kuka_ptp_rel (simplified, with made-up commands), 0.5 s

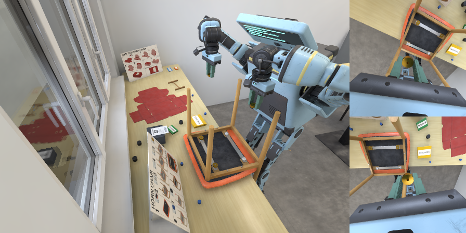R joints 153 39 -105 109 127 -93 67, 387 -168 468, 0 0 -100, -1 -100 0, 29. L joints 149 39 -101 109 125 -95 68, 385 164 464, 0 0 -100, -1 -100 0, 29. Torso joints 472. Base. Camera 952 631 945, -30 -72 -62, -90 43 -6

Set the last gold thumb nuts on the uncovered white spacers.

R: PTP_REL {A1 0.00, A2 0.47, A3 -0.06, A4 0.18, A5 -0.10, A6 -0.04, A7 -0.22}
R: GRIP(0.0)
L: PTP_REL {A1 0.01, A2 -0.47, A3 0.04, A4 -0.19, A5 0.08, A6 0.03, A7 0.23}
L: GRIP(0.0)
SET_base({forward 11.0, left 69.5, turn_left -8.03})
